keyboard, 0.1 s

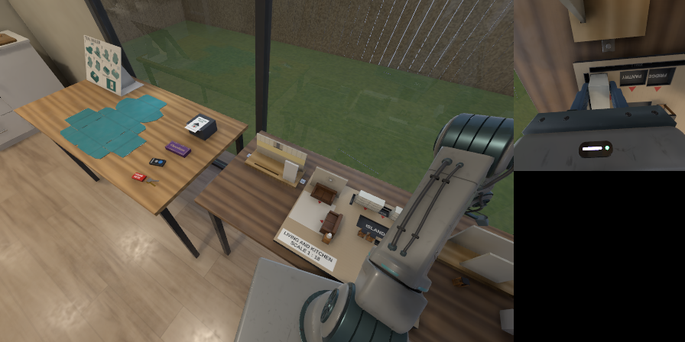R 623 726 326, 0 100 0, -54 0 -84, 38. Base. Camera 777, 0 78 63, 100 0 0

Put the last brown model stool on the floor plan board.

> r12
